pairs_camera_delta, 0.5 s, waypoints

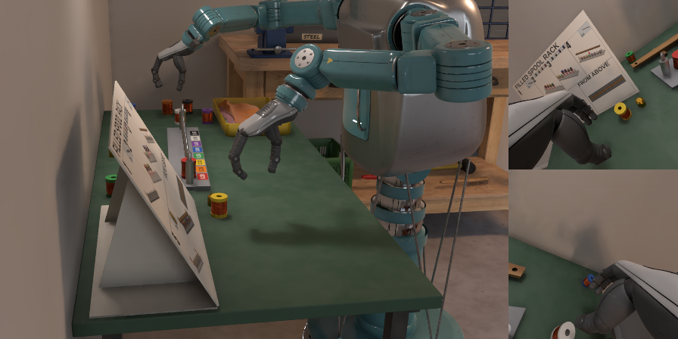R -251 -250 1898, -9 93 35, -94 -20 29, 51, tips 15 14 125, 21 80 126, 4 80 126. L 5 -2 1250, -3 94 34, 90 -13 43, 51, tips 15 -14 124, 21 -80 125, 4 -80 125. Base. Camera 535, 3 -94 -34

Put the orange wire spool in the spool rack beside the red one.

R: position x=-21 y=+3 z=+107 rotation rx=+0.1 ry=+6.6 rz=+2.2 thumb thumb_x=+0 thumb_y=+0 thumb_z=+0 index index_x=+0 index_y=+0 index_z=+0 middle middle_x=+0 middle_y=+0 middle_z=+0 | L: position x=+0 y=+0 z=+0 grip=-1 thumb thumb_x=+0 thumb_y=+0 thumb_z=+0 index index_x=+0 index_y=+0 index_z=+0 middle middle_x=+0 middle_y=+0 middle_z=+0 | base forward=-1 left=-1 turn_left=+0.0
